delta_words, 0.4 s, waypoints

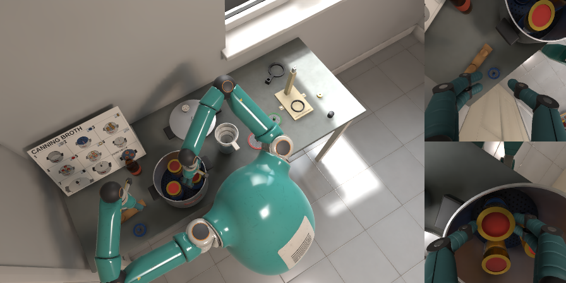R -151 1307 406, 0 100 -1, -46 -1 -89, 57, tips 0 -37 145, 12 37 146, -12 37 146. L -383 1202 251, 0 100 1, 96 1 -27, 43, tips 0 31 145, 12 -30 146, -12 -30 146. Base. Camera 1424, -5 92 40, 100 5 0

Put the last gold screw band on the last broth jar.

R up 10 away 1 open 9t500495500i500504500m500505500 L right 0 open 1t500500500i500500500m500500500 B500500500
